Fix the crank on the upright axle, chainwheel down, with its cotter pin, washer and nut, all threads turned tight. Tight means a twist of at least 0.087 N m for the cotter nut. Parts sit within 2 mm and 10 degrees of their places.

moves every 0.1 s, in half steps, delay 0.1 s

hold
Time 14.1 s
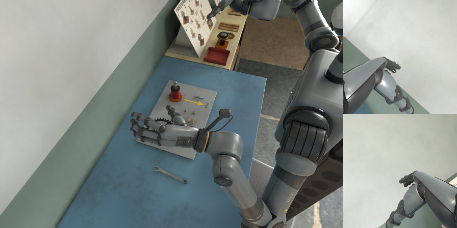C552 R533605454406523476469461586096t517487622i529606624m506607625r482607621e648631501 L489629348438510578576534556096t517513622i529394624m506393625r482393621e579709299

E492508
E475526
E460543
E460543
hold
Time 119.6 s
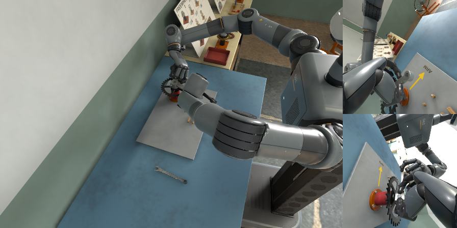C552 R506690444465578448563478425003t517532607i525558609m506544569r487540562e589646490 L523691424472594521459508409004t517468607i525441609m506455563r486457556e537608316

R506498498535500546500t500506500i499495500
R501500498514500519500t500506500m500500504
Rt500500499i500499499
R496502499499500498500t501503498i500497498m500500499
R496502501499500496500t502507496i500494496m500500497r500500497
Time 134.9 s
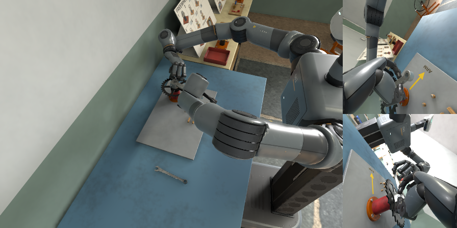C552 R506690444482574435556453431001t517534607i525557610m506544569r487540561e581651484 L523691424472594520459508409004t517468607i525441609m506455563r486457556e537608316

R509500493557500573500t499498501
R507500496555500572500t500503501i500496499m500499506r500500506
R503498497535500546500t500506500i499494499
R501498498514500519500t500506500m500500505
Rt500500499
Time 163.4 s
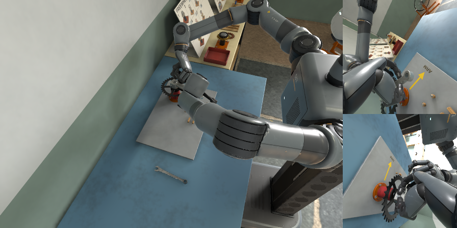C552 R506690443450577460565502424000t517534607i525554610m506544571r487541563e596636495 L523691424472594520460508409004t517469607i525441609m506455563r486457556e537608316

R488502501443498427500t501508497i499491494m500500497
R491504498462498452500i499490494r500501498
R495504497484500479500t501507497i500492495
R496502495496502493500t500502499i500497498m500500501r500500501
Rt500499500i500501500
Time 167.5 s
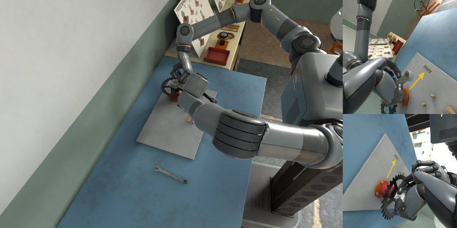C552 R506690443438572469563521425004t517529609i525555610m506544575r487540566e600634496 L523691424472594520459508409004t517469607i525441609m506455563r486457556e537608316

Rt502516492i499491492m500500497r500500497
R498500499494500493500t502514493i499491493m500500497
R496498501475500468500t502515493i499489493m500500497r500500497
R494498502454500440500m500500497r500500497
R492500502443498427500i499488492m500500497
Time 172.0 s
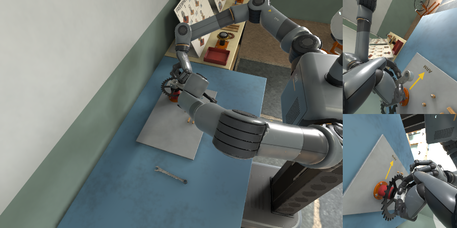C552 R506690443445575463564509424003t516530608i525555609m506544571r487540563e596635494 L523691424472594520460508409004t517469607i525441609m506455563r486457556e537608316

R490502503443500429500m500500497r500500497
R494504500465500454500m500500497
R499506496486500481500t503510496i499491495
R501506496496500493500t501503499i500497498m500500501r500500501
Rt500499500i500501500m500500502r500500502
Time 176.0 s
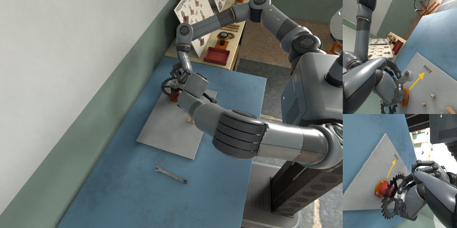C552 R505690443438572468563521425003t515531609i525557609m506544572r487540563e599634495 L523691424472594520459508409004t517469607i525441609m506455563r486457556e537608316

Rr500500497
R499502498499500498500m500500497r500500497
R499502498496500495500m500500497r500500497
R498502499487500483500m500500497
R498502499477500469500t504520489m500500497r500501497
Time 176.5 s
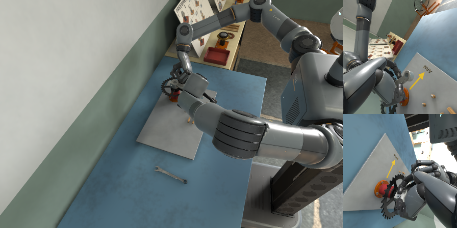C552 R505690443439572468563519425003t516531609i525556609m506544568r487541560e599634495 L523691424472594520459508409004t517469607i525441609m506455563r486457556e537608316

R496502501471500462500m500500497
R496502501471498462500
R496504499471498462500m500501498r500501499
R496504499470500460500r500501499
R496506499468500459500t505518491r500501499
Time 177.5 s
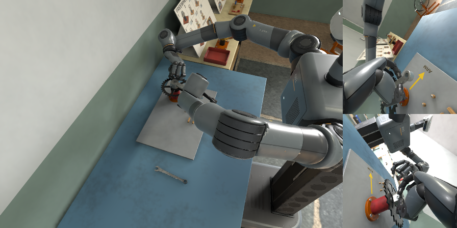C552 R505689444483573433554450432000t514533607i525554609m506545564r486543556e580649484 L523691424472594520459508409004t517469607i525441609m506455563r486457556e537608316

R499502496503500503500t501498501i500503501
R499500498507500509500i500502500
R501500496525500532500
R505500495547500558500i500502500e568430550
R507498494557500573500t500501500
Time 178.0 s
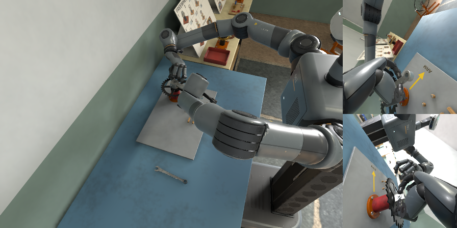C552 R505690443475576440559463428005t515529608i525557608m506545564r487542557e584646487 L523691424472594520459508409004t517469607i525441609m506455563r486457556e537608316

R507500496557500571500t503504500i500499501m500499511r500498509
R503498497535500546500t503502500i500496501
R501498498513500517500i500495500
Ri500495500
Rt501509496i500495497m500500499r500501500
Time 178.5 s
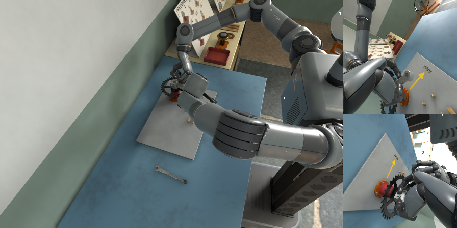C552 R505690443438572469563521425004t517529609i525556609m506543573r487540565e599633496 L523691424472594520460508409004t517469607i525441609m506455563r486457556e537608316

Rt502516493i499490493m500500497r500500498
R498500501496500495500t503521489i499486489r500500497
R496500501487500483500m500500497r500500497
R496500501477500469500t503521490i499484489m500500497r500500497
R496500501472500464500m500500497r500500497
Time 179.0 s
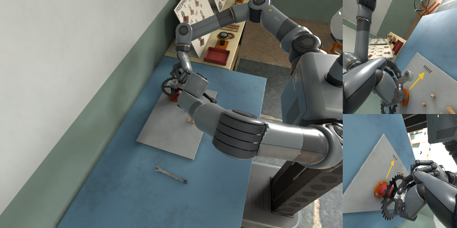C552 R505690443442574466563514424003t516530609i525555610m506544571r487540563e598634495 L523691424472594520459508409004t517469607i525441609m506455563r486457556e537608316

R496500499471498462500m500500497r500500497
R496502499470498460500i499483488m500500497r500500497
R496504499469498461500m500500497r500501497
R496506499469500461500m500500497
R495508497473500462500t504514493i499488491
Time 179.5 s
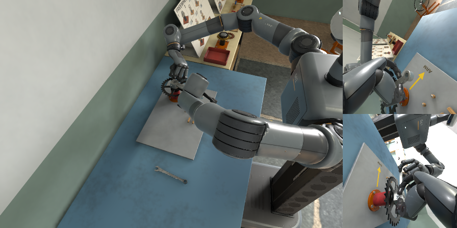C552 R505689443467578446562475426001t515532608i525555610m506544567r487540559e586643489 L523691424472594520459508409004t517469607i525441609m506455563r486457556e537608316

R497508497483498476500t502504498i500496497m500500501r500500501
Rt501498501i500501500r500499501
Rt501497501i500502500r500499501
R500506494502500501500t500496501i500503500
Rt500497500i500503500
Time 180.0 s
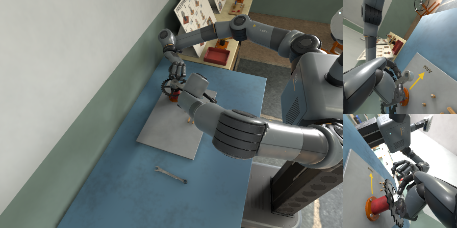C552 R505690444484573434555451432002t515531608i525555609m506544566r487540559e580649484 L523691424472594520459508409004t517469607i525441609m506455563r486457556e537608316

R499500498507500509500i500503501
R503500497527500532500
R505500495547500560500t500502500i500503501e570428551
R507498494557500573500t500503500
R507500494554500570500t503503500i500498501m500500509r500500508
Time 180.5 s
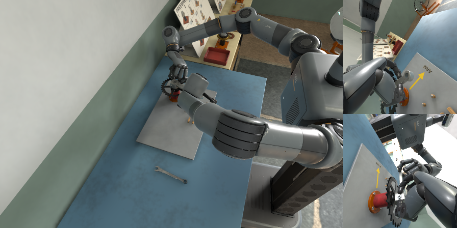C552 R505690443465578448563479425006t515529608i525558609m506544566r487540559e588641490 L523691424472594520459508409004t517469607i525441609m506455563r486457556e537608316

R503498495535500544500t502503500i499495500
R501498498514500519500t502501499i500494499
R499500498503500503500i500494499
R498500499499500498500t501509496i499494496m500500499r500500499
Rt502516493i499490493m500500497r500500497
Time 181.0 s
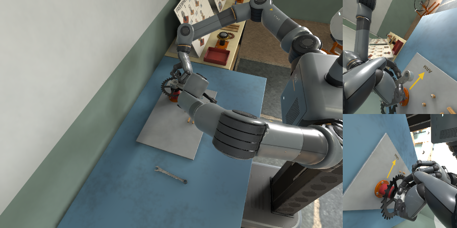C552 R506690443437571469562522425004t517529609i525555610m506544575r487540567e600633496 L523691424472594520459508409004t517469607i525441609m506455563r486457556e537608316

R498500501496500495500t503521490i499486489
R498500501487500483500i499485489m500500497r500500497
R496500501475500470500t503520490i499483489m500500497r500500497
R496500501471498462500m500500497r500500497
R496500499471498462500i499483488m500500497r500500497
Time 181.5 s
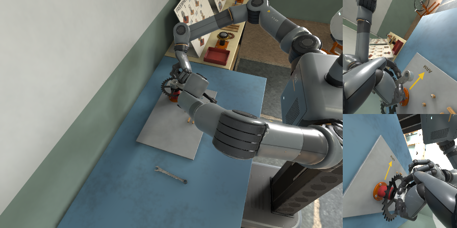C552 R505690443447576462564506423002t516531608i525555610m506544571r487540563e596636494 L523691424472594520459508409004t517469607i525441609m506455563r486457556e537608316

R496500499471500462500m500500497r500500497
R496502499470500460500m500500497
R496502499470500460500t506518491m500500497r500501498
R495506497471498462500t504514494i499487491
R497506497481498476500t502505498i500496497m500500501r500500501
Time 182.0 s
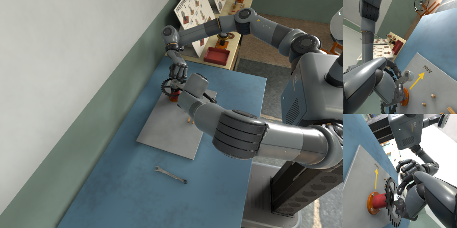C552 R505689444475576440559463428000t515532608i525554610m506544566r487540558e584645487 L523691424472594520459508409004t517469607i525441609m506455563r486457556e537608316

Rt500499500i500501501
Rt500498501i500503501
R500506494502500501500t500497501i500504501
Rt500497500i500504500
R499502496507500509500
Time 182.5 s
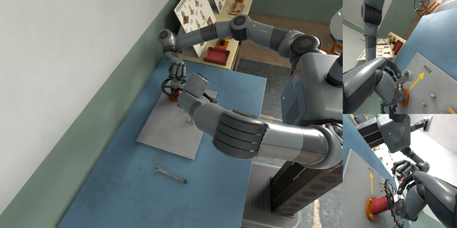C552 R505690443483573434555451432003t514530608i525556610m506544567r487540559e580649484 L523691424472594520459508409004t517469607i525441609m506455563r486457556e537608316

R501502496527500532500i500504501
R505500495547502560500t500501500e570430549
R507498494557500573500t500503500i500503502
R507500494557500571500
R503500495535500544500
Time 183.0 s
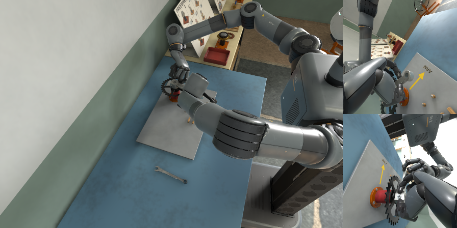C552 R505690443459578452564487424006t514529608i525559609m506544567r487540559e592637492 L523691424472594520459508409004t517469607i525441609m506455563r486457556e537608316

R499498496512500515500
hold
Rt500503499i500500501
Rt503505498i500496498m500500508r500500507
R499500496500498500500t504511495i499489494m500500505r500500505
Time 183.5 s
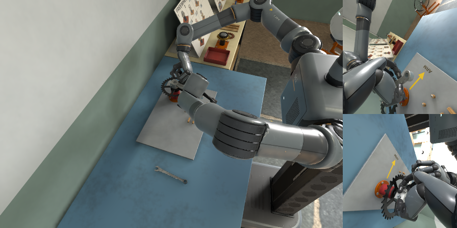C552 R506690443438572469562521425006t515530608i525560611m506544567r487540560e599633495 L523691424472594520459508409004t517469607i525441609m506455563r486457556e537608316

R499500496501498502500t505517492i499484490m500500501r500501501
Rt504519491i499486491m500500497r500500497
R499502498i499486491m500500497r500500497
Rt503520490m500500497r500500497
R499504498499500496500m500500497
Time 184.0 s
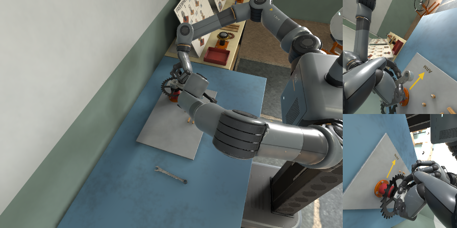C552 R505690443437571469563522425003t517530609i525556608m506544570r487540562e599633495 L523691424472594520459508409004t517469607i525441609m506455563r486457556e537608316

R499504498493500489500m500500497r500501497
R498504499487498483500m500500497
R498504499486498481500m500500497r500501498
R498504499486500481500m500501498r500501498
R498504499486500479500m500501498
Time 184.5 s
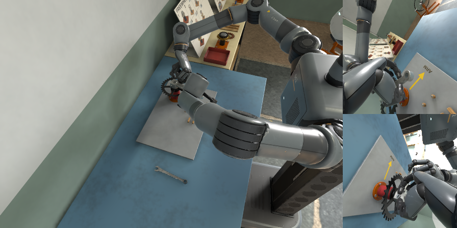C552 R505690443444575463564510424002t516531609i525556608m506544565r487542558e596635494 L523691424472594520459508409004t517469607i525441609m506455563r486457556e537608316

R498504499486498479500t504518490r500501499
R499504498484498480500
R499504498485498481500
R499504496491498488500
Rt505517491
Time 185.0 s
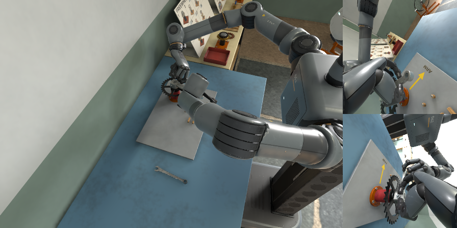C552 R505689443458577453564489424001t515533608i525556608m506545563r486543556e591639492 L523691424472594520459508409004t517469607i525441609m506455563r486457556e537608316

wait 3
Rt505516492i499488492
Rt502508497i499494497
Rt500499500i500499500
Ri500501500
Rt500498500i500502500
R499504498502500499500
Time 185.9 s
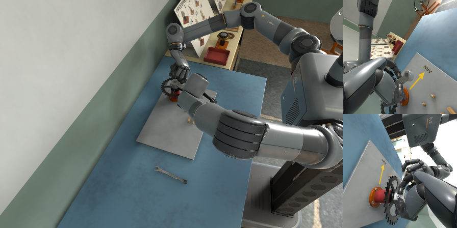C552 R505690443459578452564487425002t515532608i525555608m506545563r486543556e590639491 L523691424472594520459508409004t517469607i525441609m506455563r486457556e537608316

R500502500503500503500
R499500498512500515500
R501500498522500527500
R503498497528500536500
R503498497526500534500
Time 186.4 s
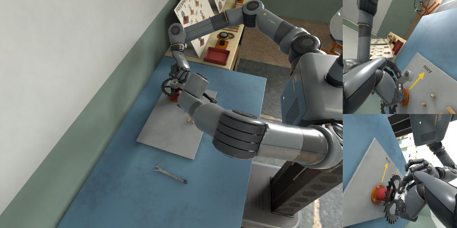C552 R505690443451577459565500424005t515530608i525557608m506545563r486543556e593637493 L523691424472594520459508409004t517469607i525441609m506455563r486457556e537608316

R501498498517500522500
Rt500501499
R499500498
hold
Rt502502500i500498501m500499512r500497511
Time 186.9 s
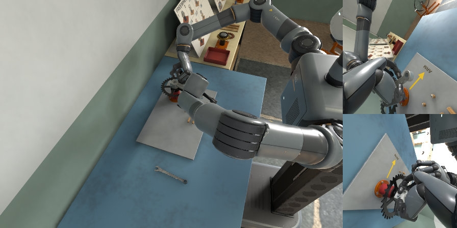C552 R505690443438572468563521425005t515530608i525557608m506545563r486543556e599634495 L523691424472594520459508409004t517469607i525441609m506455563r486457556e537608316

Ri500496501
R501502498i500500501
R499502498500502500500t502508497i500497497m500500502r500500501
Rt502514494i499492494m500500497r500500497e498492499
Rt503520490i499486490
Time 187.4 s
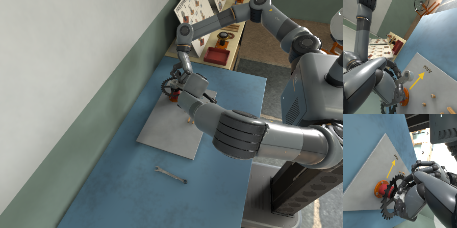C552 R505690443438572468563521425004t517529608i525556609m506544575r487540567e599634496 L523691424472594520459508409004t517469607i525441609m506455563r486457556e537608316

R500500500497500497500i499486491m500500497r500500497
R498500501487500483500t503520490i499485491m500500497r500500497
R498500501477498469500m500500497r500500497
R496500501473498464500i499485490m500500497r500500497
R496500499471498462500m500500497r500500497
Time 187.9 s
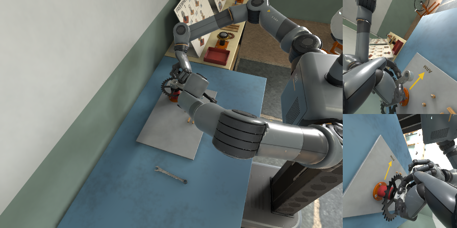C552 R505690443447576462564506423003t515531608i525556610m506544569r487540561e595635494 L523691424472594520459508409004t517469607i525441609m506455563r486457556e537608316

R496500499470500460500t505518491i499485489m500500497
R496502499470500460500m500500497r500501498
R496504499469498461500m500500497
R496506499471498462500m500501498r500501499
R497506497483500476500r500501499
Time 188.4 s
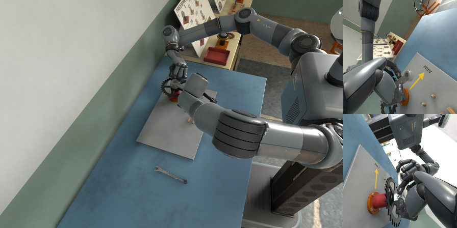C552 R505689444475576440559463428000t514533607i525555609m506544565r487541558e583645487 L523691424472594520459508409004t517469607i525441609m506455563r486457556e537608316

Rm500501499r500501499
Rt506516493r500501499
R500506494500498500500r500501499
hold
hold
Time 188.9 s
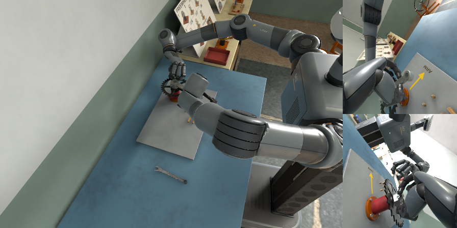C552 R505689444483573434554451432000t514533607i525555609m506545563r486542556e580648484 L523691424472594520459508409004t517469607i525441609m506455563r486457556e537608316

Rt504512495i499490493
Rt502504499i500496498
Rt500499500i500501500
Rt500498500
R500506494503500503500t500498500i500503500
R501502496507500509500
R503500495525500532500
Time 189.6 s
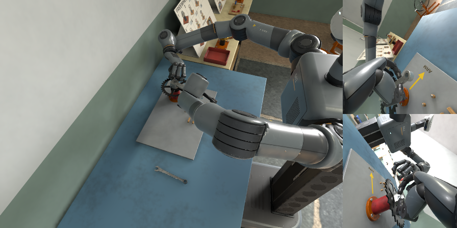C552 R505690443483573434555452432003t514531606i525556608m506545563r486543556e580648484 L523691424472594520459508409004t517469607i525441609m506455563r486457556e537608316

R505500495547500560500
R509498494557500573500
R507498494554500570500e583434539
R505498496535500544500e549460520
R501496498513500517500
